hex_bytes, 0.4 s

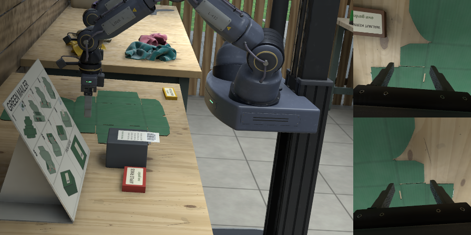R -271 563 2091, 1 100 -7, -12 7 99, 76. L -229 564 1754, -1 100 7, -12 -7 99, 77. Base. Camera 637, 3 31 95, 100 -9 0

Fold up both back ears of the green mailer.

80580B8A88008008004F18067F58A68008008004CB800800800
